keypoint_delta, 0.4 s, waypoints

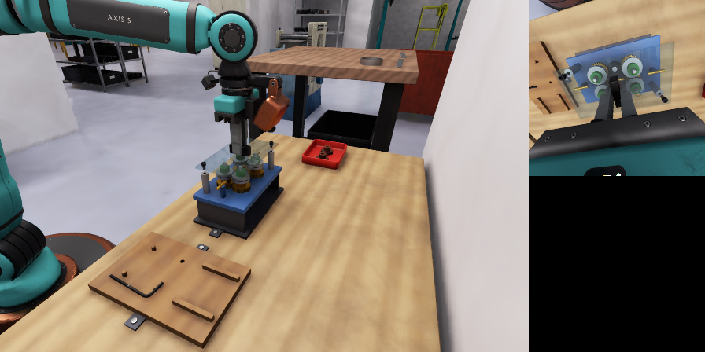R -55 252 576, 0 100 0, 42 0 91, 13. Camera 412, 0 49 87, 100 0 0

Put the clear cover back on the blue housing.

R500510500505500512494500488
